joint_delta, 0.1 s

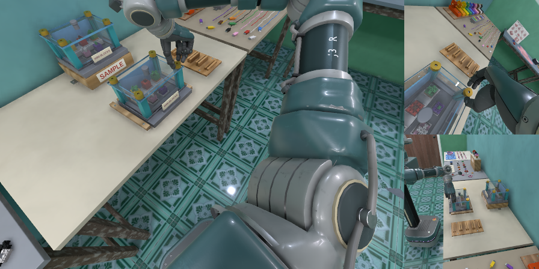R joints 125 54 -122 106 75 -97 114, 534 -313 125, 0 1 -100, 36 -93 -1, 27, tips 15 25 124, 23 67 125, 6 68 125, -10 42 56, -22 42 51. Torso joints 526. Base. Head -41 57. Camera 106 -50 454, 41 -36 -84, -65 -76 0

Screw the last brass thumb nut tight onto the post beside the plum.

R525586498566437628268502t500500500i500501500m500500500r500499504l501497503 B500500500
